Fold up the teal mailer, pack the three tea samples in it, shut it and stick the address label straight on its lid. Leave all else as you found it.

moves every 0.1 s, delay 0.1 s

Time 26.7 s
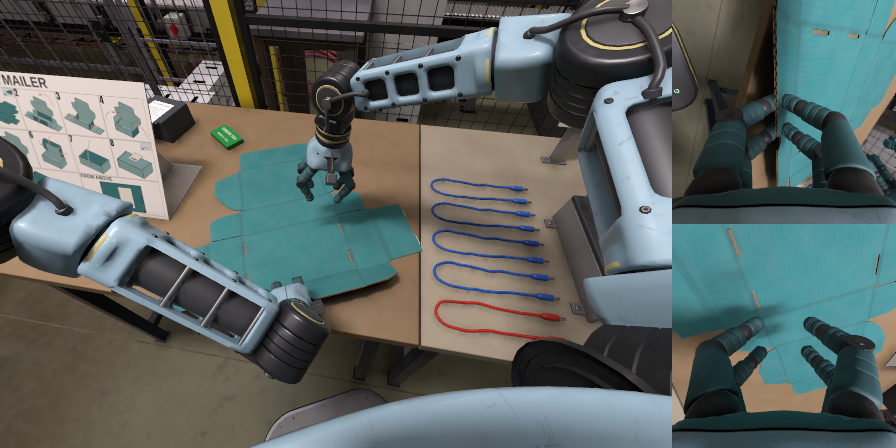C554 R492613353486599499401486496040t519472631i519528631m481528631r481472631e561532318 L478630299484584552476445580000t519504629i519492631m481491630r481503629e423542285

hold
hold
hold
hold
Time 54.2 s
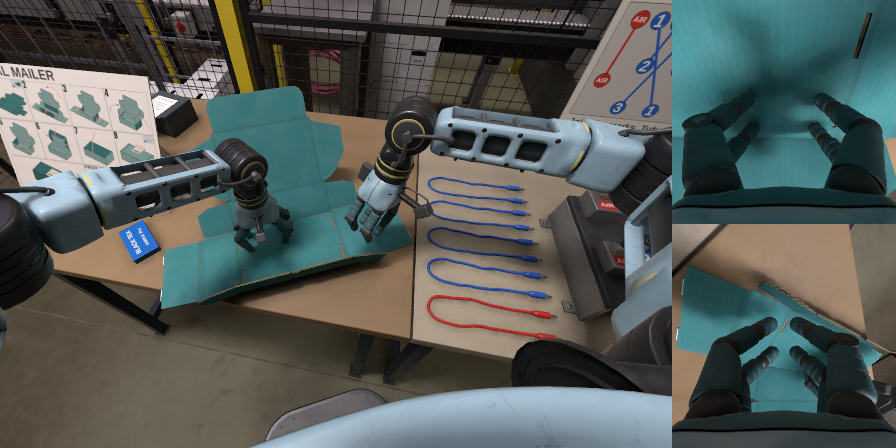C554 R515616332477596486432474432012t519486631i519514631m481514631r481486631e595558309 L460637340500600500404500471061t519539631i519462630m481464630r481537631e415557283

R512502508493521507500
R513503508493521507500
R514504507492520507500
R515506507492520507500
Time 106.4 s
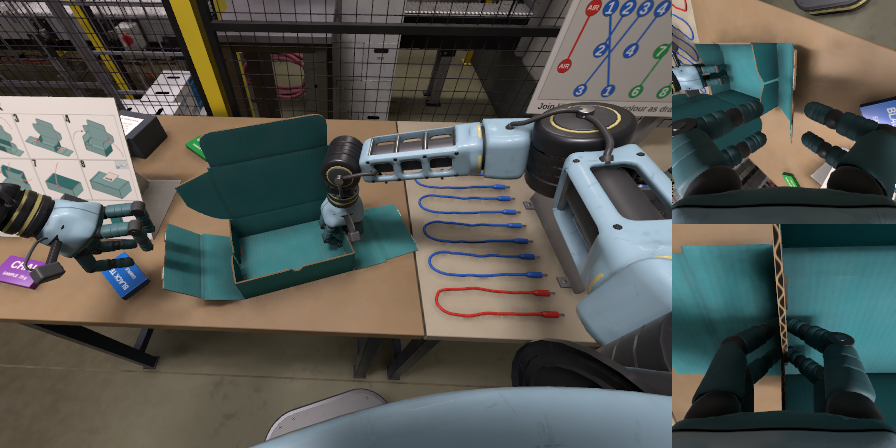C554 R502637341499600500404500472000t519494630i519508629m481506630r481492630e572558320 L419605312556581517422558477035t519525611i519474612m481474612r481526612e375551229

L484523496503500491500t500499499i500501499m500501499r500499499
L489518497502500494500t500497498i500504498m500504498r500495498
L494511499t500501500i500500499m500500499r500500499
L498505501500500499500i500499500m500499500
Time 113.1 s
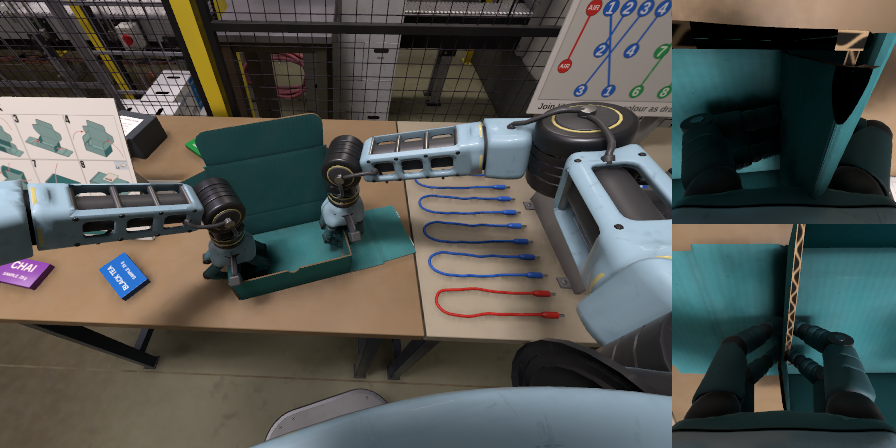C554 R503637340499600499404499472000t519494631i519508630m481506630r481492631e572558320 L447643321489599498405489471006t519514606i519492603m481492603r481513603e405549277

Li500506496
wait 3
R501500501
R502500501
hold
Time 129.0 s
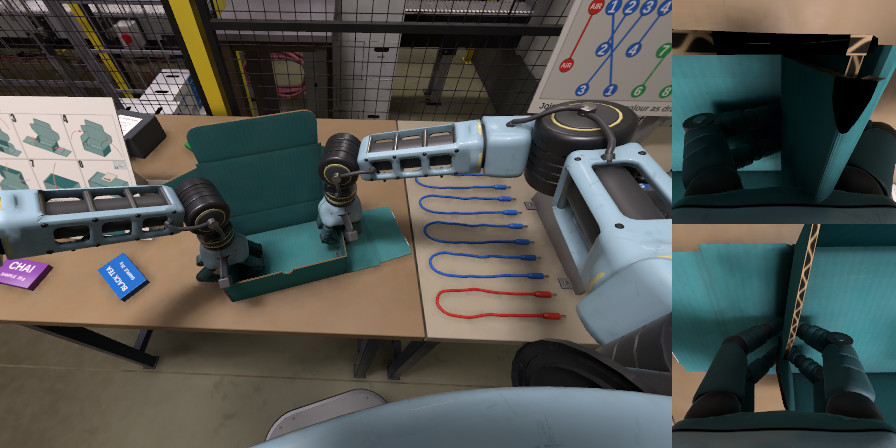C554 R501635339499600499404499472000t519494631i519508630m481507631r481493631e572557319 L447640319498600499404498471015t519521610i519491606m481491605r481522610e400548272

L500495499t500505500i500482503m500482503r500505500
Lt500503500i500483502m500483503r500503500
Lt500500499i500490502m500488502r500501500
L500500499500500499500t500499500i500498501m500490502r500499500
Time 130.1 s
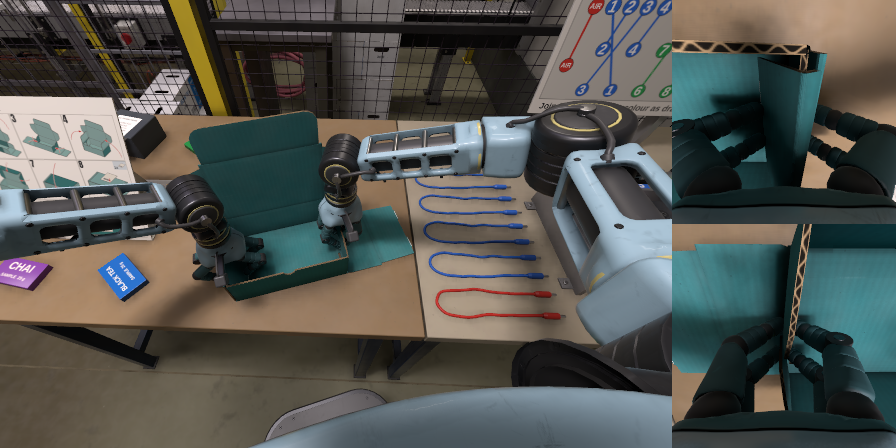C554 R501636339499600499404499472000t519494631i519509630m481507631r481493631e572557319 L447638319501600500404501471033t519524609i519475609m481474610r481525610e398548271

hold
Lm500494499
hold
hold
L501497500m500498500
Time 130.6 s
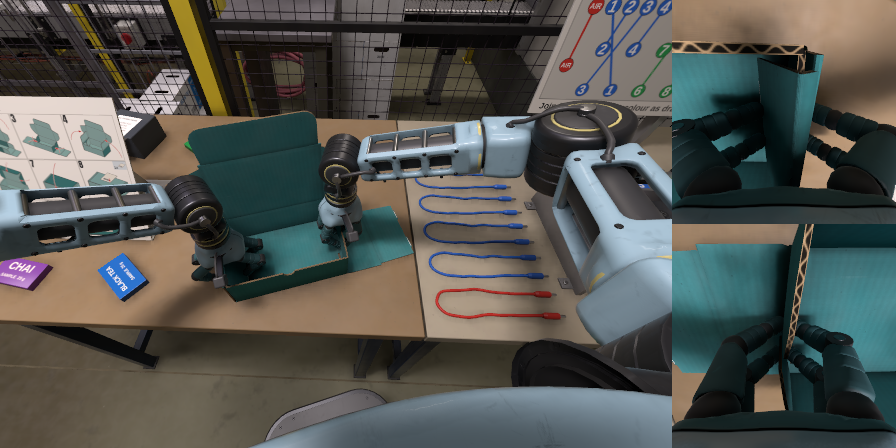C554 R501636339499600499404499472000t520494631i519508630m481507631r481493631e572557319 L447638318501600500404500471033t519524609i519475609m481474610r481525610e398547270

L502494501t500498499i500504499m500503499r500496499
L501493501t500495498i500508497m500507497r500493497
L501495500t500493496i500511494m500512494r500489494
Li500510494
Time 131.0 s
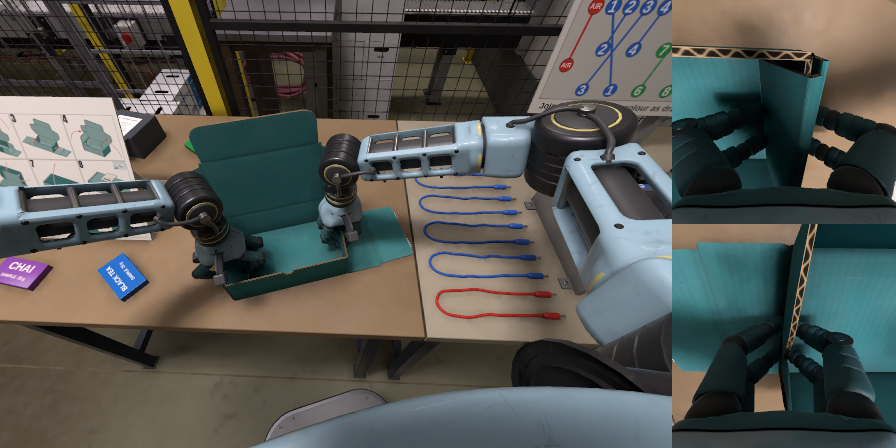C554 R501636339499600499404499472000t520494631i519508630m481507631r481493631e572557319 L447637319501600500404500471026t519521608i519479608m481478609r481520608e398547271

Lt500493497i500509495m500509495r500491495
L500499499i500507497m500507497r500493497
Lt500494498i500506499
Lt500495498i500505499m500505499r500494499
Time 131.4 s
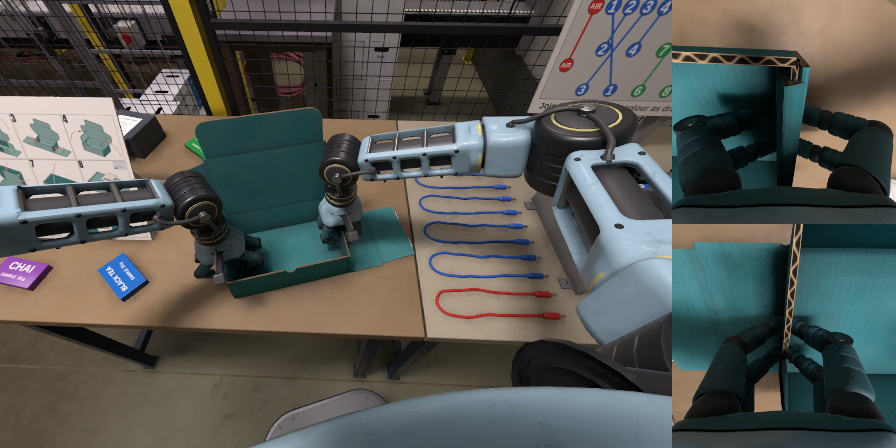C554 R502636339499600499404499472000t520494631i519508630m481506631r481493631e572557319 L447636319501600500404500471011t519515606i519488604m481487604r481512604e398547271

Li500505499
Lt500496499m500504499r500495500
Li500505498m500505498
Lr500496498
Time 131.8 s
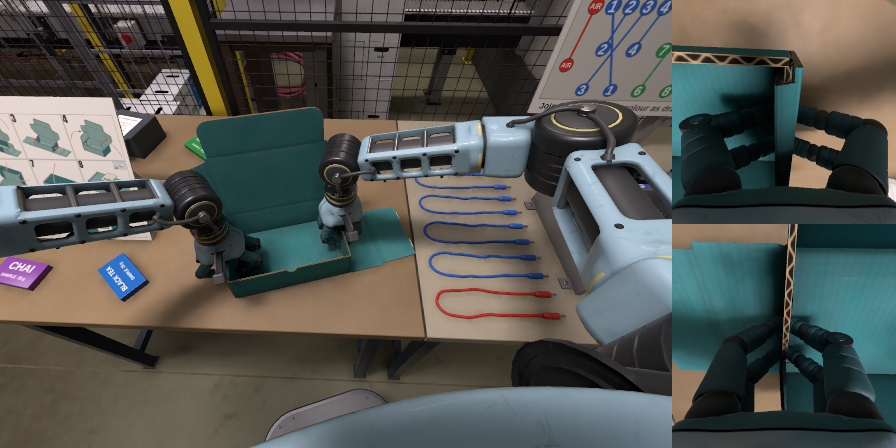C554 R502636339499600499404499472000t519494631i519508630m481506631r481492631e572557319 L447636319501600500404501471006t519512606i519490605m481488606r481510605e398547270

L500499499500500501500i500505497m500505497r500496498
L500500499
L500506499
L501512499
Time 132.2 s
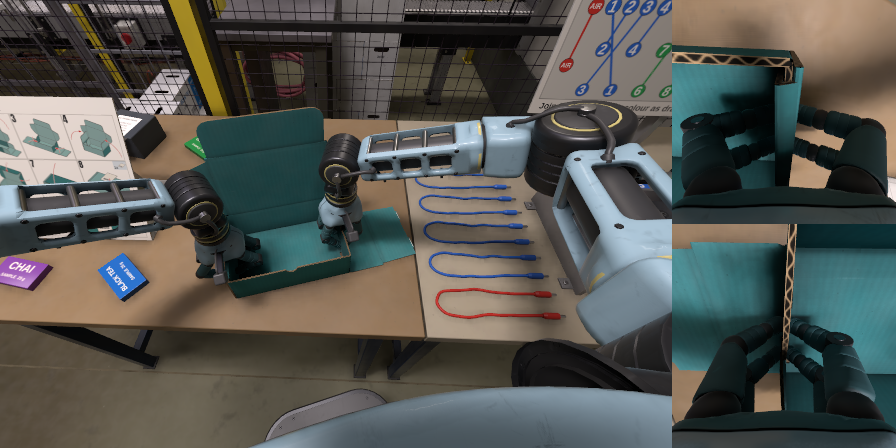C554 R501636339499600499404499472000t519494631i519508630m481506631r481492631e572557319 L447637319500600500404500471005t519511606i519490605m481489606r481510605e398547271

L501515499
L500513499500500501500
L500515499499500503500m500503499
L500516499498500505500i500503499
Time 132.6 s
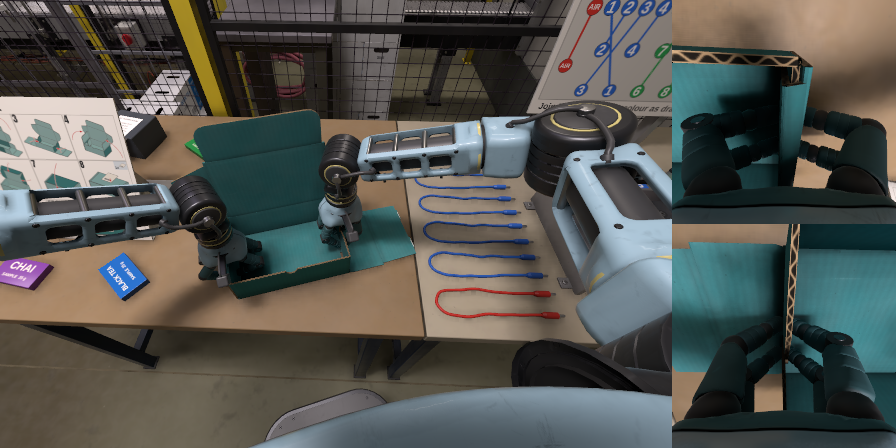C554 R501636340499600499404499472000t519494631i519508630m481506631r481493631e571557320 L447639319499600500404499471004t519511606i519491604m481490604r481510603e399548272

L499518499498500506500i500502500m500502500r500497501
Rt499509496 L499518499497500507500i500501502m500502501
L499515499498500506500
L499515499498500504500
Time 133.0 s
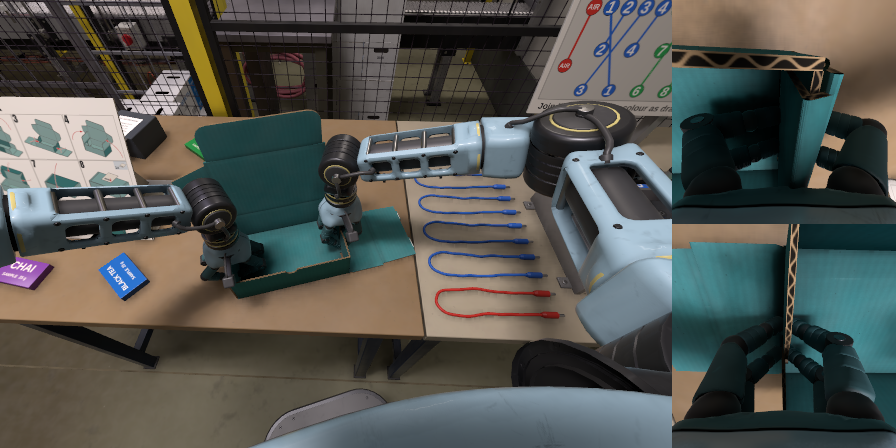C554 R501636340499600499404499472000t519494631i519508630m481506631r481492631e571558320 L446641320492600498405492471004t519512606i519492602m481490603r481510603e402549275

hold
hold
hold
L500513498499500501500
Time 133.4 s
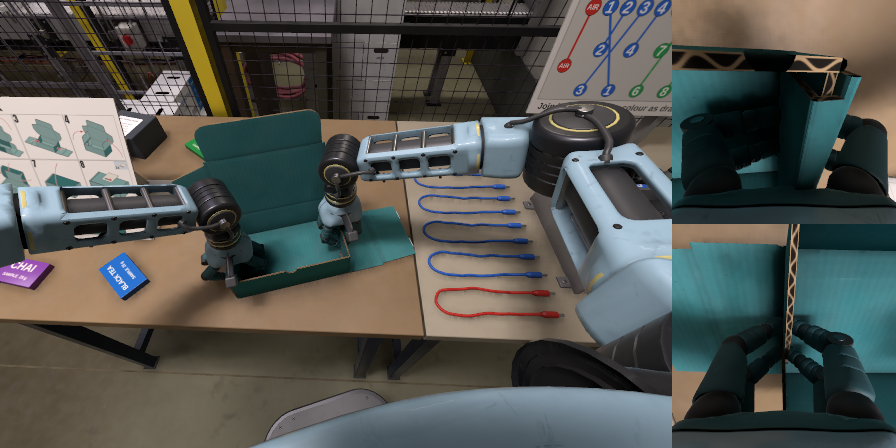C554 R501636340499600499404499472000t519494631i519508630m481506631r481493631e571558320 L446642320490599498405490471004t519512606i519491603m481490603r481511603e403549276

hold
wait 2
Rt500516492i500478488m500475485r500526484 L500511498t500494496i500507497m500507497r500490495
Rt500516491i500478487 L500509498t500490493i500512492m500512492r500485490
Rt500505498i500492497m500491496r500509496 Lt500490492i500512491m500512491r500485489
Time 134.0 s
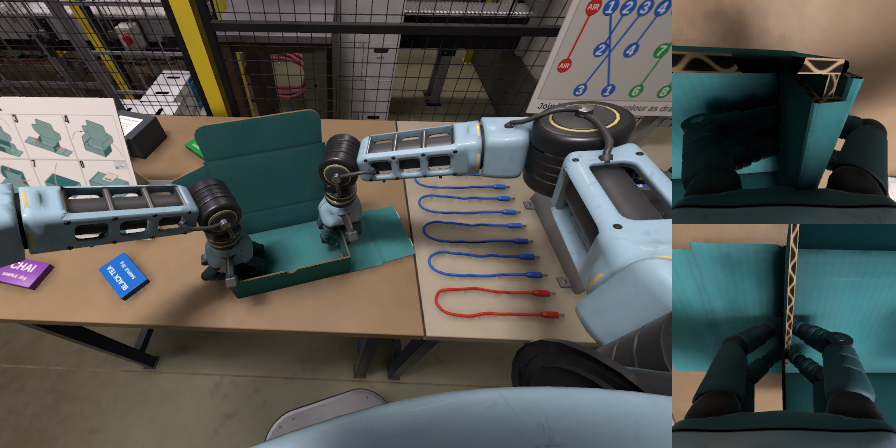C554 R501636340499600499404499472000t519495631i519508630m481506631r481493631e571558320 L446642320490599498405490471004t519511606i519492603m481491603r481510604e403549276

Rt500498500i500501500m500502500r500499500 Li500512491
Rt500496500i500504500m500504500r500496500
Rt500495500i500505500m500505500r500495500
Rt500493500i500507500m500506500r500494500
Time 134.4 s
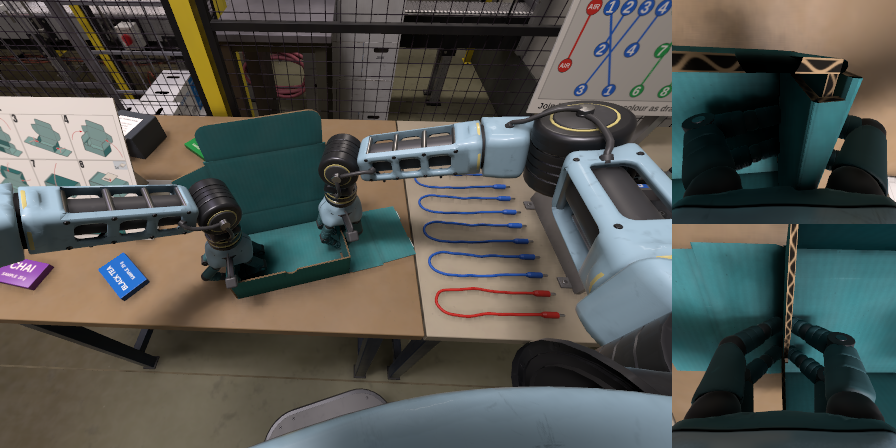C554 R501636340499600499404499472003t519491631i519511630m481509631r481490631e571557320 L446642320490599498405489471003t519511605i519492603m481491603r481510604e403549276

Rt500495500i500503501r500497500
Ri500501501
R500498499
R501483499
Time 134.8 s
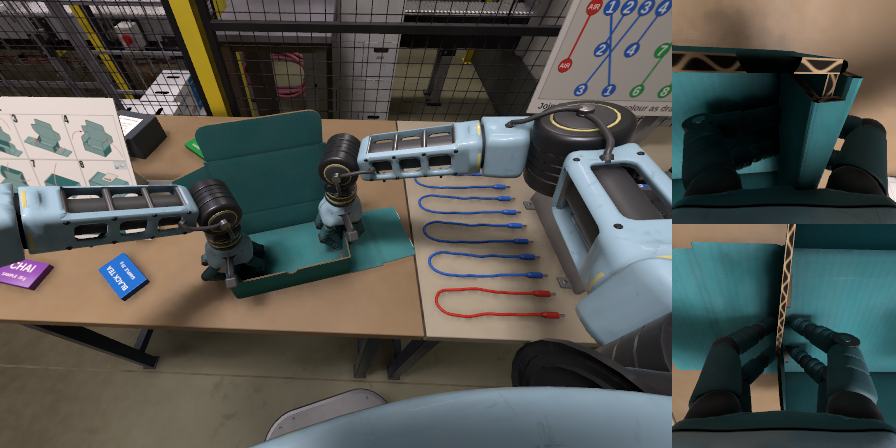C554 R501636340499600499404499472012t519486631i519515631m481514631r481486631e571557320 L446642320490599498405489471003t519511605i519492603m481491603r481510604e403549276

R501465499500501500500t500494500i500506500m500506500r500494500
R502451499501502499500t500491500i500509500m500509500r500491500
R504447500500503500500
R512453503498502506500
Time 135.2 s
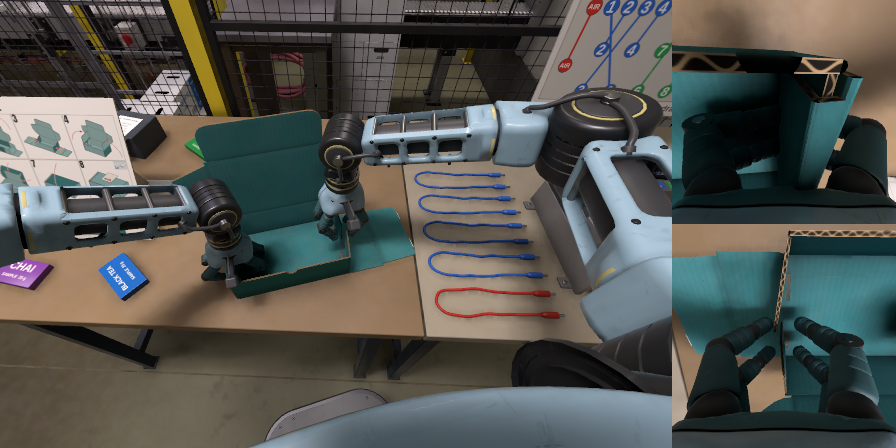C554 R502624339499600500404499473024t519479631i519520631m481520631r481480631e573553319 L446642320490599498405489471003t519511605i519492603m481491603r481510604e403549276

R520463507496501513500
R530476513495500519500
R537487517494500522500 L500509499
R542498521494500522500
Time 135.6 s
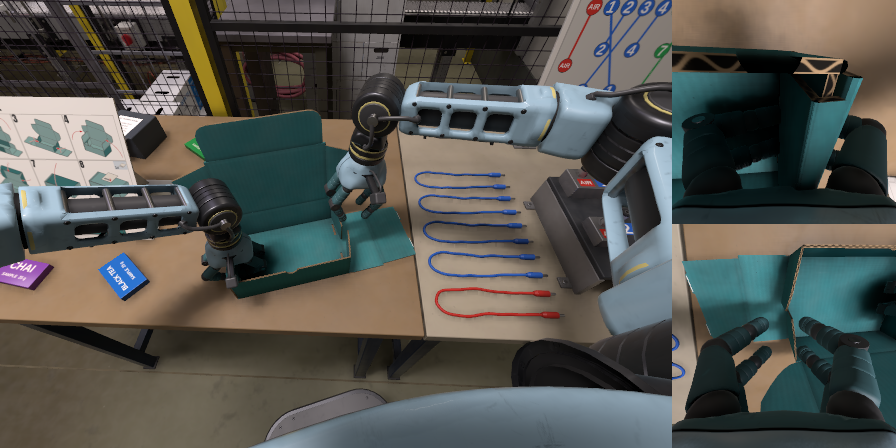C554 R509612342483599496405483475030t519477631i519523631m481523631r481477631e585550315 L446642320490599498405489471003t519511605i519492603m481491603r481510604e403549276

R544506523494500522500
R549514527494500522500
R552521530495501521500
R549530529495501519500
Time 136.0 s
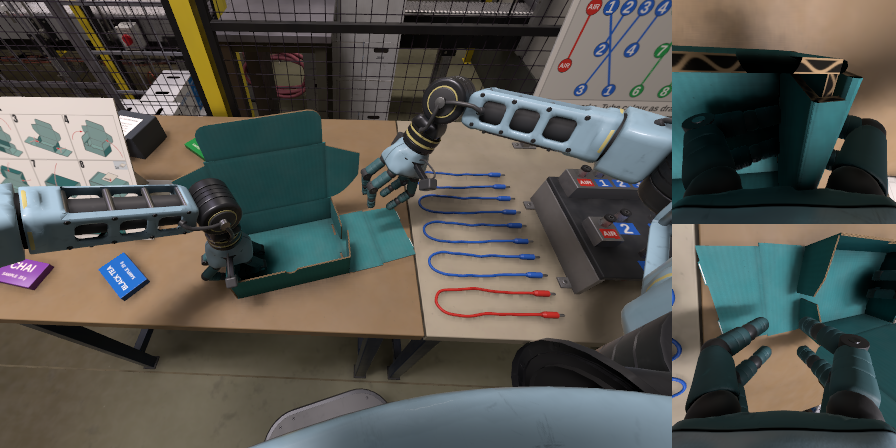C554 R524614350458590488413456477030t519477631i519523631m481523631r481477631e600554305 L446642320490599498405489471003t519511605i519492603m481491603r481510604e403549276

R541537524496500516500
R526541516498500512500e497514500
R513540508499500507500
R504533502
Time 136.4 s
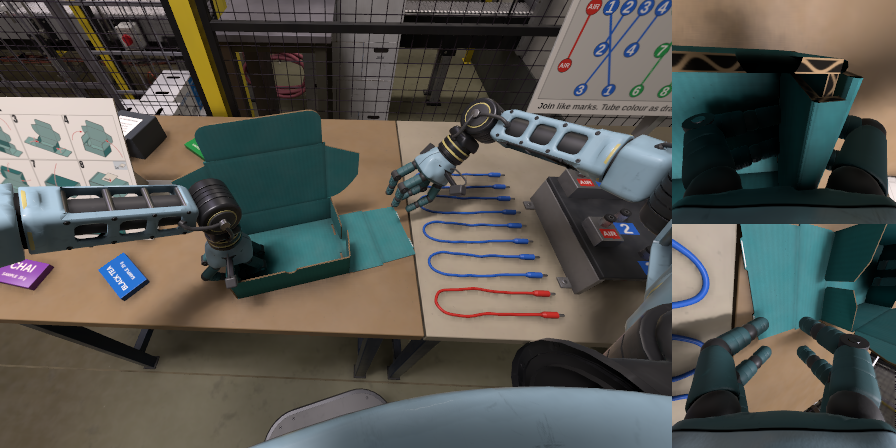C554 R537626358441579484423439480030t519477631i519523631m481523631r481477631e603560302 L446642320490599498405489471003t519511606i519492603m481491603r481510604e403549276

R500524500
R497514499
R494507498
R490503498
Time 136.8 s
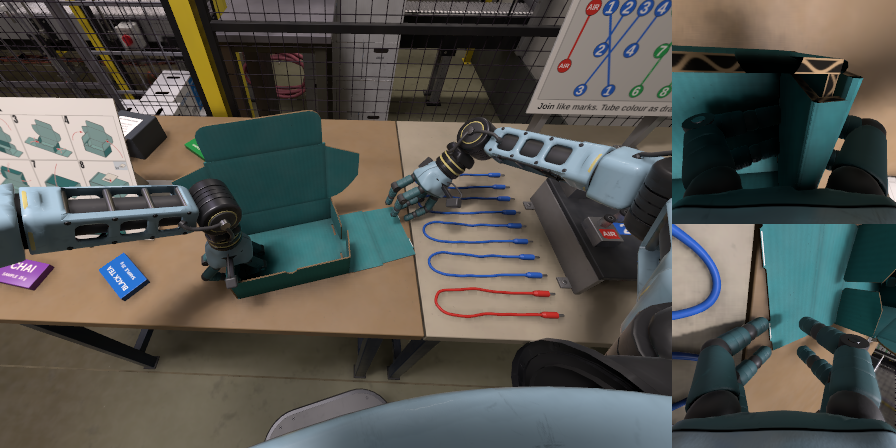C554 R537634358440579484424438480030t519477631i519523631m481523631r481477631e601563303 L446642320490599498405489471003t519511606i519492603m481491603r481510604e403549276

R488501497
R490500498
hold
hold
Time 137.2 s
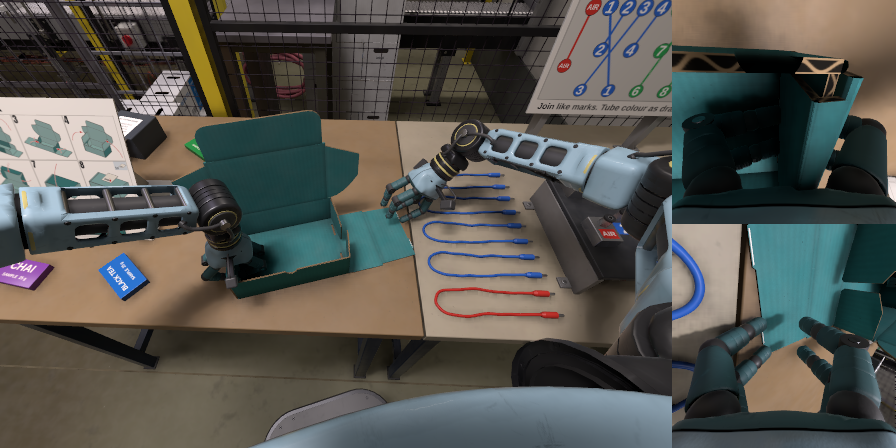C554 R534634358441579484423439480032t519474631i519523631m481523631r481477631e600563304 L446642320490599498405489471003t519511606i519492603m481491603r481510604e403549276

Rt500504500
R497501499
Rt500505500
R494501499t500506499
R491500498
R491497498t500507499
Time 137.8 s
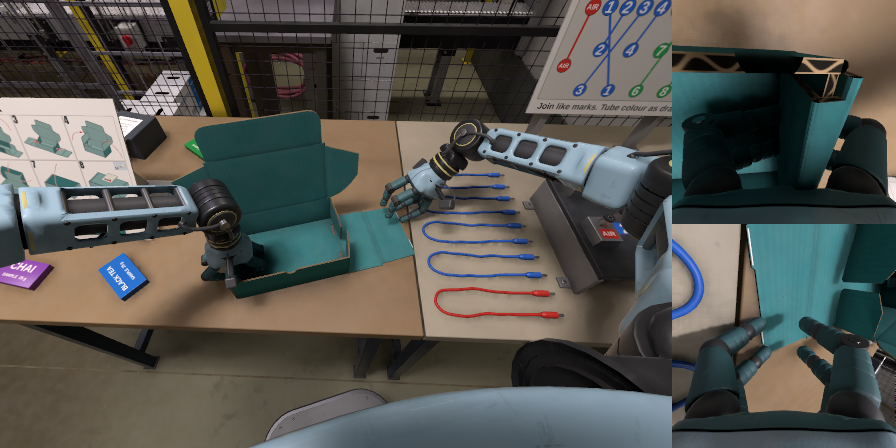C554 R534634358441579484423439480033t519474632i519523631m481523631r481477631e600563304 L446642320490599498405489471003t519511606i519492603m481491603r481510604e403549276

R491493498t500505499i500498500m500498500r500502500
R492489498t500509498i500491498m500491498r500511498
R491486498r500511497
R490484497i500493498r500512497
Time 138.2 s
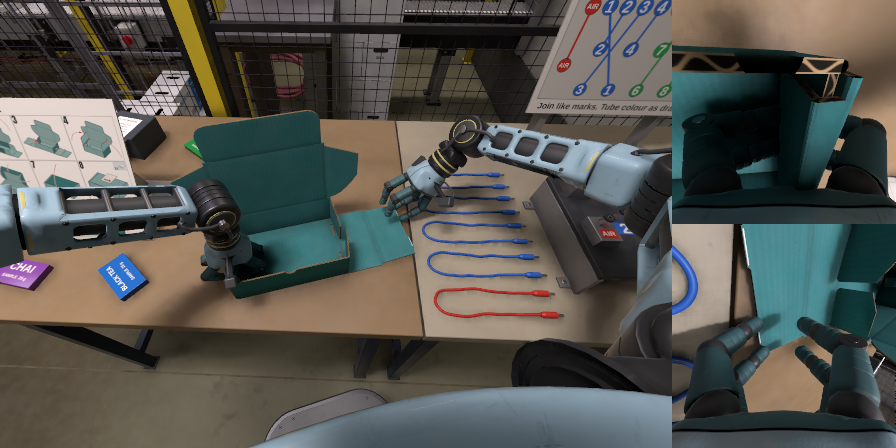C554 R533632357442580485423440480031t519471632i519519631m481519630r481475632e600562304 L446642320490599498405489471003t519511606i519492603m481491603r481510604e402549276

R488483496
R485483495500500501500t500508498i500497499m500497499r500511497
R482483495500500500500t500508498i500496499m500497499r500512497
R480485494500499497500t500506498i500499499m500499499r500509498
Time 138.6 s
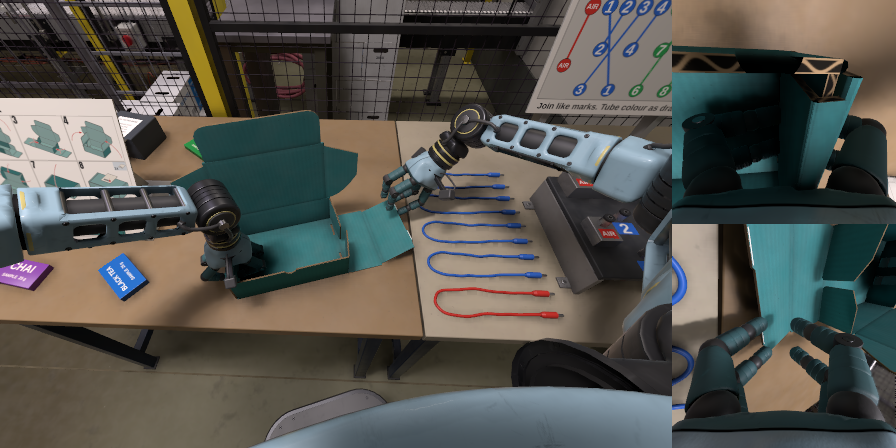C554 R531625357442580486422440480021t519476630i519514629m481514629r481479630e601560303 L445642320490599498405489471003t519511606i519492603m481491603r481510604e402549276

R478488494500499495500t500503500m500501500
R478491494501499494500t500499501i500503501m500503501r500502501
R482493495501500494500i500505502m500505502r500499502
R496493499500500497500t500496502i500505502m500505502r500497502
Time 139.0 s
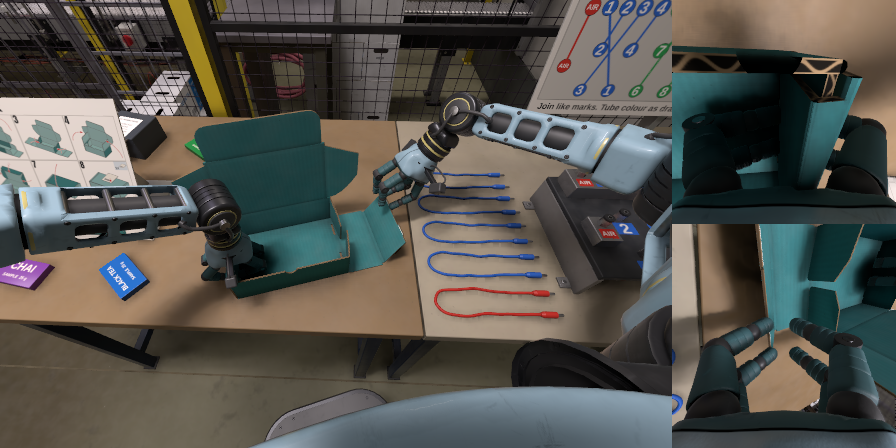C554 R525620356447584487419446479016t519482629i519514629m481514629r481484628e600558305 L446642320490599498405489471003t519511606i519492603m481491603r481510604e403549276

R513494503499499502500t500496501i500505501m500505501r500496502
R529506507497499508500
R536520509497500511500i500506501m500505501r500495501
R530533508i500504501
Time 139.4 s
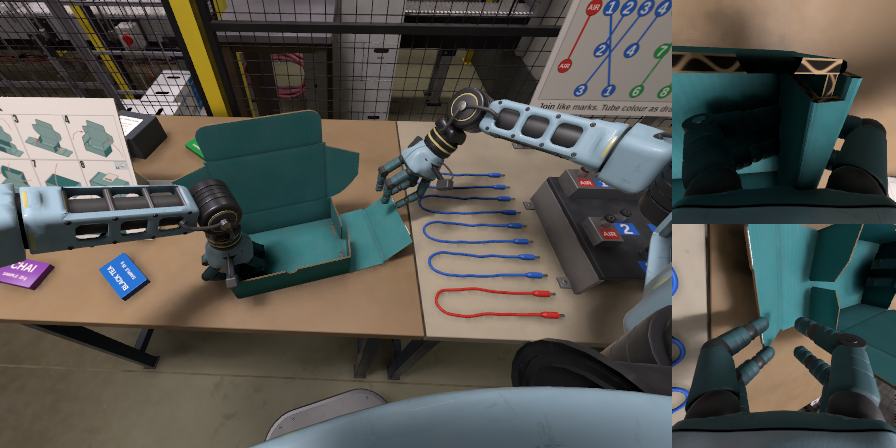C554 R531620357445582485421443479026t519477631i519519630m481519630r481481630e602557303 L446642320490599498405489471003t519511606i519492603m481491603r481510604e403549276

R519537505499500504500
R506533502
R498526499i500501500
R490515497
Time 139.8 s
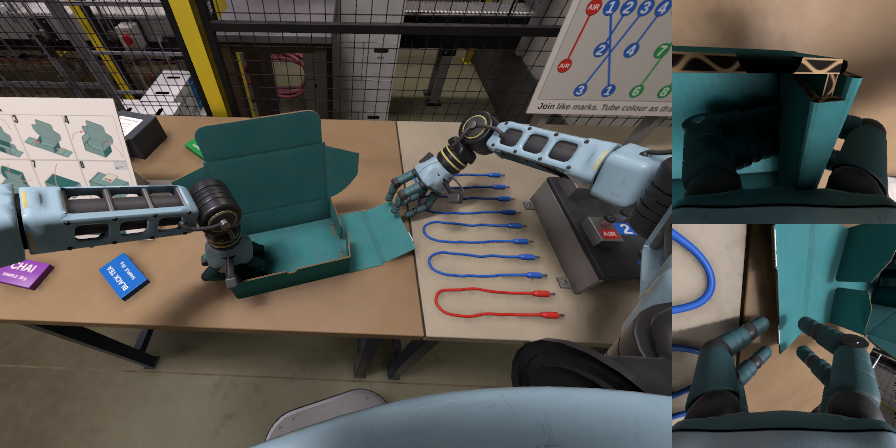C554 R537632358440579484424438480029t519477631i519522631m481522631r481477631e601562303 L446642320490599498405489471003t519511606i519492603m481491603r481510604e403549276

R485507496
R487502497
hold
hold
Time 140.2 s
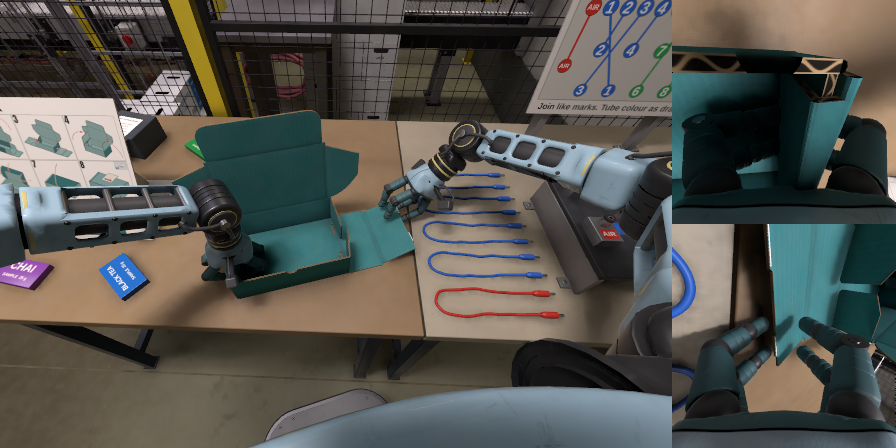C554 R533634357441579484424439480029t519477631i519523631m481523631r481477631e600564304 L446642320490599498405489471003t519511606i519492603m481491603r481510604e403549276

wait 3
R499500501
R499501501
hold
hold
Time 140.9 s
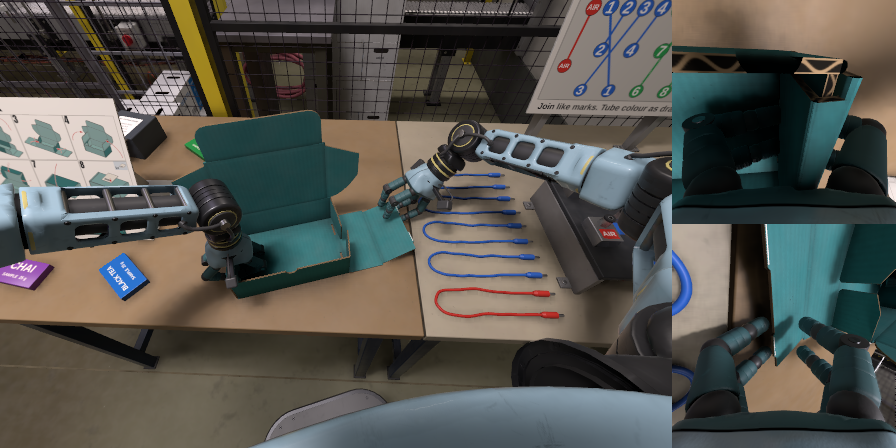C554 R533635357441579484424439480029t519477631i519523631m481523631r481477631e600564304 L446642320490599498405489471003t519511606i519492603m481491603r481510604e403549276

hold
R498499487500500502500t500504500i500495500m500495500r500504500
R496497473499501504500
R499496463498501505500i500495500m500495500r500505500
R502496464498500506500t500504501i500495500m500495500r500504500
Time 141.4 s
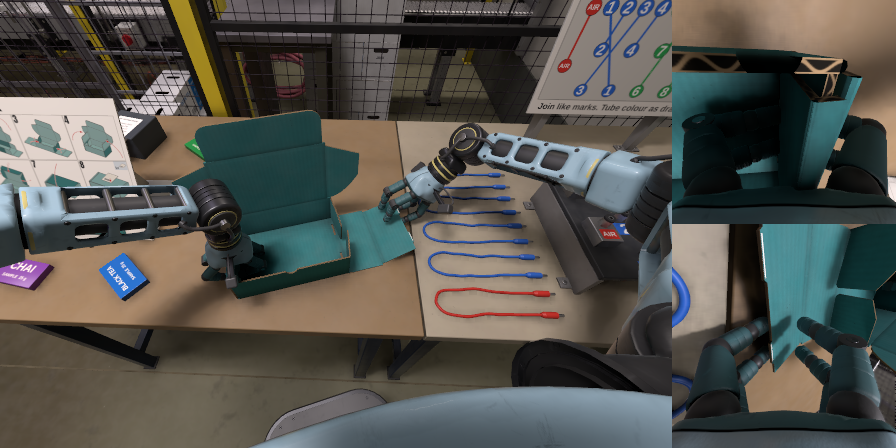C554 R532634354439578484425437480024t519480631i519520631m481520631r481479631e602563302 L446642320490599498405489471003t519511606i519492603m481491603r481510604e403549276

R500497475i500495500m500495500r500504500
R496499486t500504500i500495500m500495500r500505500
Rt499506500i500495500m500495500
R496499498t499506500i500495500m500495500r500505500
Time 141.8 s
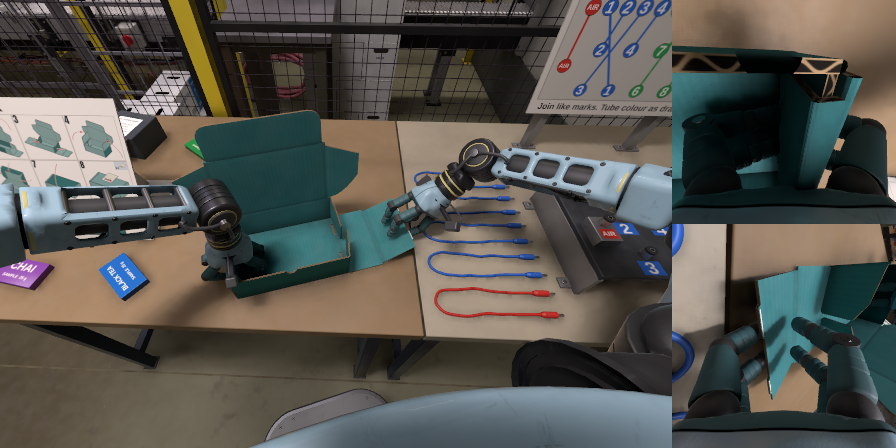C554 R532633344435574484428433481014t519484631i519515631m481514631r481484631e608562296 L446642320490599498405489471003t519511606i519492603m481491603r481510604e403549276

R494491498500500498500t500505500i500495500m500495500r500505500
R489483498501500496500t500499500i500495500m500495500r500505500
R484475497502500490500i500495500m500495500r500505500
R480471495503500485500i500495500m500495500r500501500e495486509
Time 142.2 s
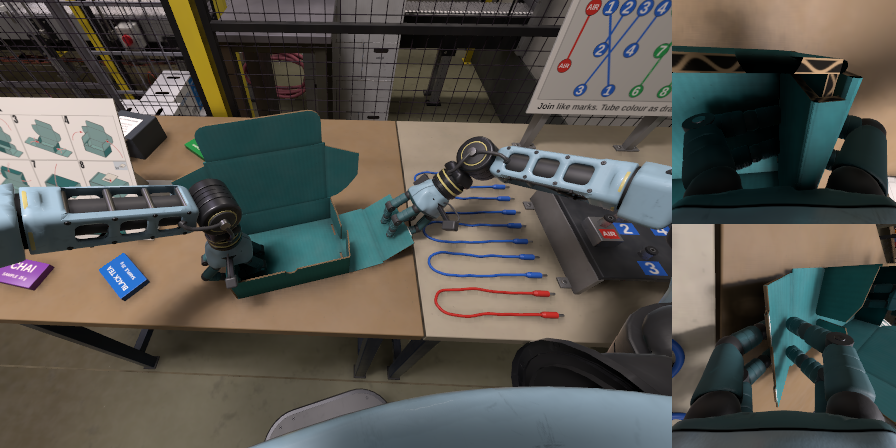C554 R530631343437576484427435481004t519488632i519509631m481509631r481489631e608561296 L446642320490599498405489471003t519511606i519492603m481491603r481510604e403549276

R474467494505500481500t500505498i500497498m500497498r500505498e490482515
R471467493505500480500t500509497i500493496m500493496r500510496e485485519
R478476495504500485500t500511496i500490494m500490494r500514493e486491516
Rm500489494r500513494e492495509
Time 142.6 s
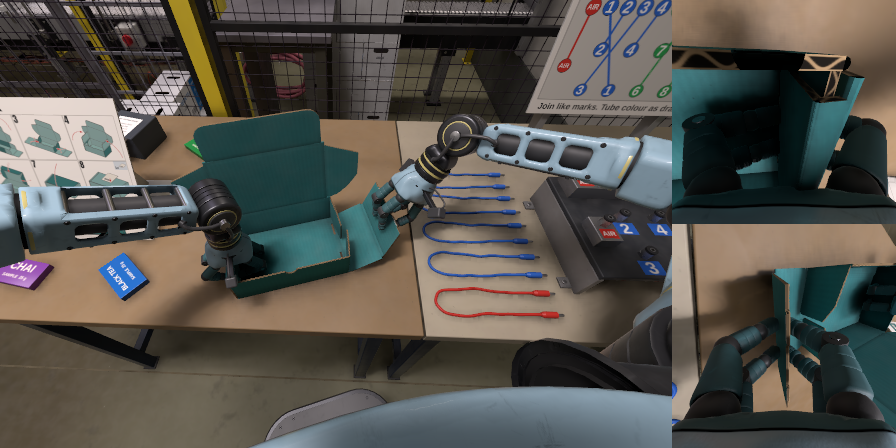C554 R523620341453587488415451478000t518489631i519505630m481506631r481489631e605556300 L446642320490599498405490471003t519511606i519492603m481491603r481510604e403549276

Rt500508497m500488494
hold
hold
R483489497502500493500
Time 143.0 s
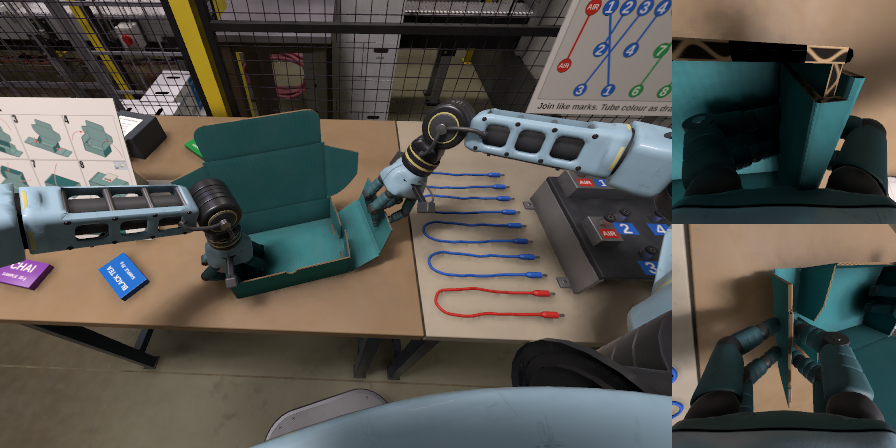C554 R520617341459591489412458478000t518490630i519505630m481505630r481491631e603554302 L446642320490599498405489471003t519511606i519492603m481491603r481510604e403549276

R467480493504500485500
R454477489506500479500
R452481488506500478500
R454489488505500481500i500492496m500491495
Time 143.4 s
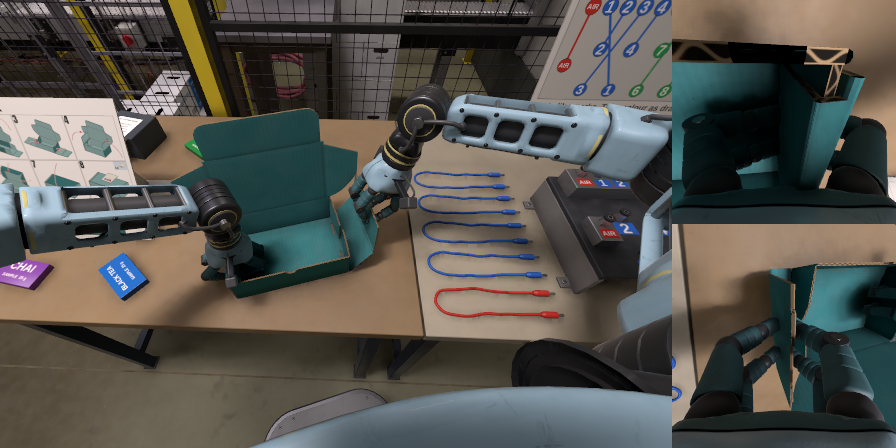C554 R513612339472596493407472476000t518489631i519504629m481504630r481489631e595552309 L445642320489599498405489471003t519511606i519492603m481491602r481510604e403549276

R465494492504500484500
R480497496503500490500i500489494m500488494r500512495
hold
hold
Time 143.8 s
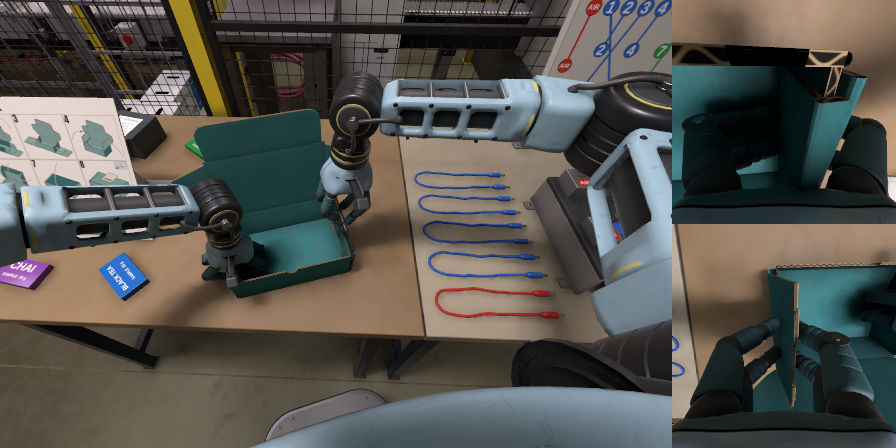C554 R501609336493600498404492475000t519490630i519505630m481506630r481491630e579548318 L446642320489599498405489471003t519511606i519492603m481491602r481510604e404549276

hold
Rt500507498r500510496
Rt500498501i500498499m500497499r500502500
R499500500t500479506i500520506m500520506r500483505
Rt500457504i500546505m500544505r500461505
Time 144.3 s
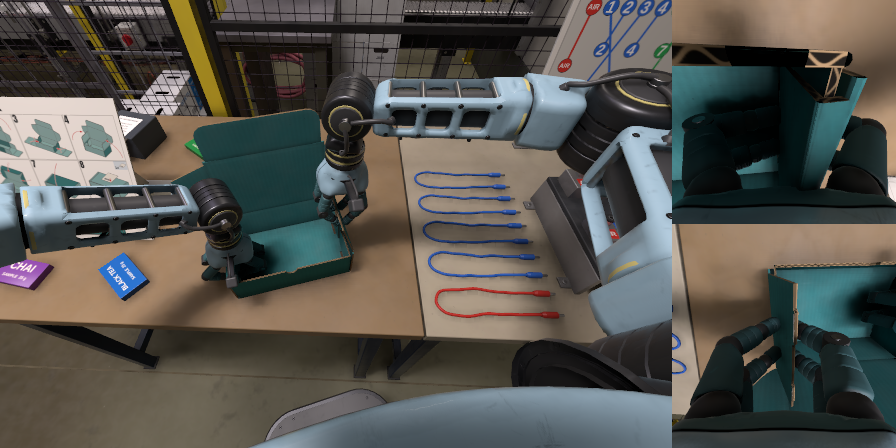C554 R500609336494600498403494475001t519488631i519506630m481506631r481489631e577548318 L446642320489599498405489471003t519511606i519492603m481491602r481510604e403549276

Rt500455501i500551503m500553501r500456502
Rt500470497i500537498m500537498r500460497
Rt500481495i500526494m500527494r500473494
Rr500481494
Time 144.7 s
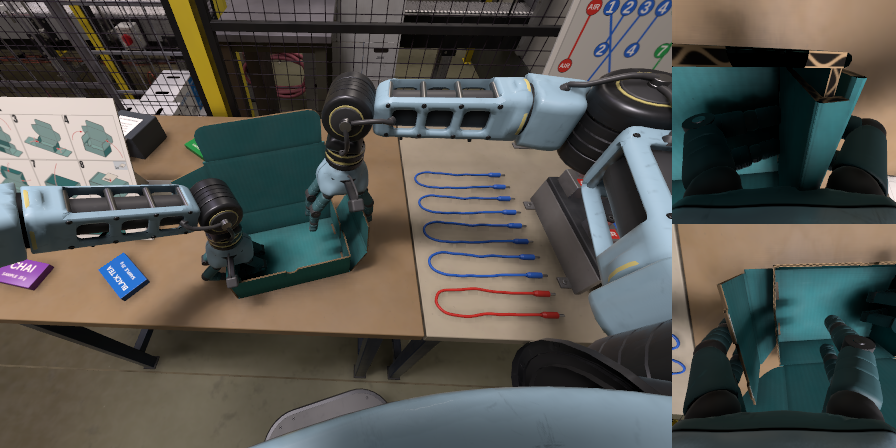C554 R500609335493600498403493475096t518442634i519554635m481555635r481444634e578548318 L446642320489599498405489471003t519511606i519492603m481491602r481510604e404549276

Ri500509497m500509497r500492497
Rr500498499
R500499500500500501500t500505500i500495500m500495500r500507501
R501491500499500504500t500512500i500488500m500488500r500513501
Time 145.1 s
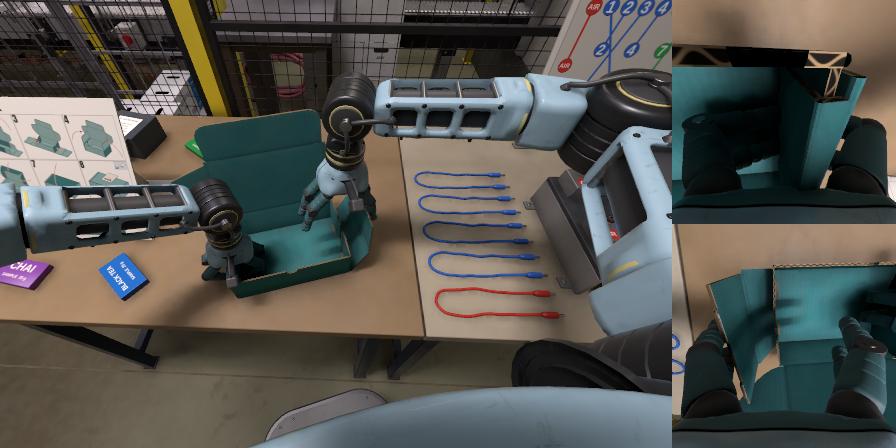C554 R500609335493600498403493475111t518434631i519565631m481566631r481433631e578548318 L446642320489599498405489471003t519511606i519492603m481491602r481510604e404549276

R503483501498500507500r500513500
R506477502497500511500t500510499i500489499m500490499r500511499
R509475502496500513500t500497500i500489500m500490500r500511500
R516480504496500513500i500489496m500489497r500512496
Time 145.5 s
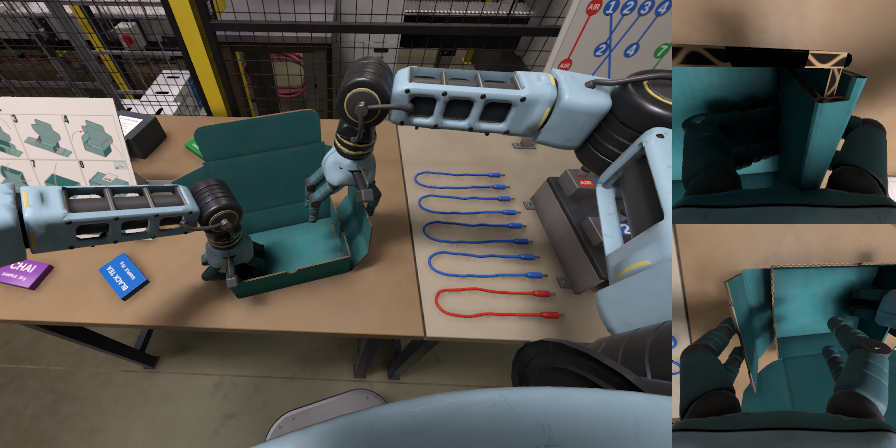C554 R501603336484599496405483475088t519447631i519552631m481553631r481448631e582547316 L446642320489599498405489471003t519511606i519492603m481491602r481510604e404549276

R522486506497500513500t500495500i500488489m500488492r500512491
R529494508497500513500i500485484m500487486r500515485
R533500508496500513500t500499500i500485484m500484483r500515484
R537504509496500513500i500488488m500487486r500513487
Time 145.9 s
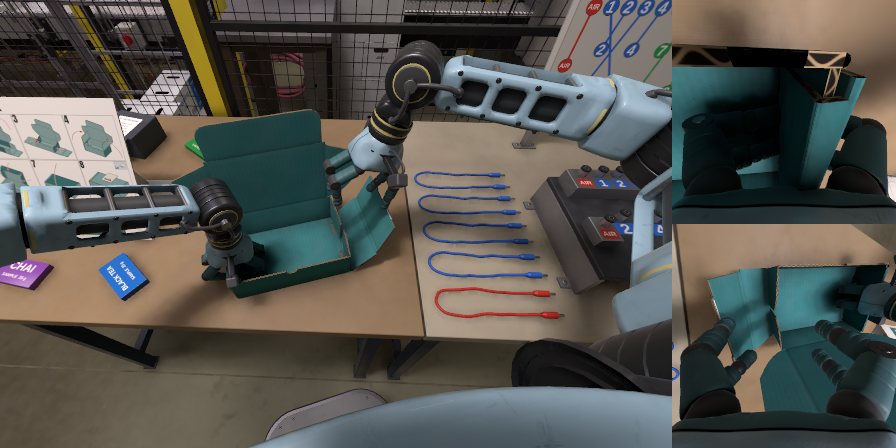C554 R509598338468594492409467476077t519442631i519535620m481537622r481464621e594549310 L446642320489599498405489471003t519511606i519492603m481491602r481510604e404549276

R537507509496500512500t500504500i500501501m500501501r500499501
R536509510497500512500t500509501i500500503m500500503r500500503
R535513509497500512500t500509500i500498498m500497497r500502497
R533517508497500512500t500510499i500496495m500496494r500504495
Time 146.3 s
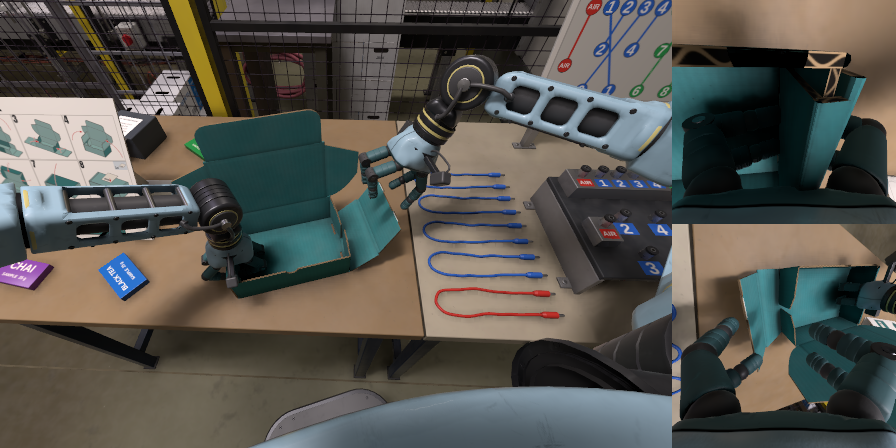C554 R522601341454588488415452478067t519447632i519531617m481532618r481469617e605552301 L446642320489599498405489471003t519511606i519492603m481491602r481510604e403549276

R530521508497500512500t500509496m500497495
R529524508497500512500t500511489m500498497r500502497
R527526508497500512500t500517482
R524524506497500510500t500515484m500499499
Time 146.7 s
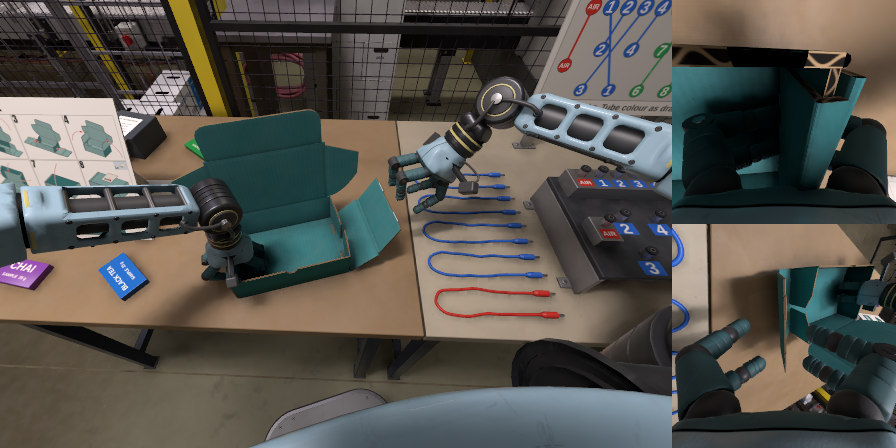C554 R532608344441579485423439480050t519460625i519527611m481527612r481473611e611554293 L446642320489599498405489471003t519511606i519492603m481491602r481510604e403549276

R519520504498500508500t500507493i500499499
R511512502499500505500t500498502i500496498m500496498r500504498
R505506501t500500499i500500499m500500499r500499500
Ri500499500m500499500r500501500
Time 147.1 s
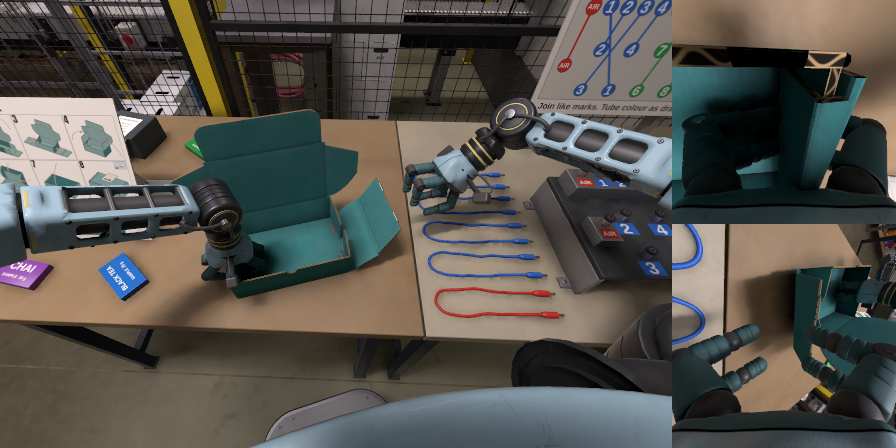C554 R538614345434573483430431481039t519469615i519525610m481525610r481475610e612556291 L446642320489599498405489471003t519511606i519492603m481491602r481510604e403549276

Rt500506496i500497499m500497499r500503499
Rt500503498i500501501m500501501r500499501
R498502500t500501500i500499500m500499500r500501500
R491513498t500500499i500503501m500503501r500497501
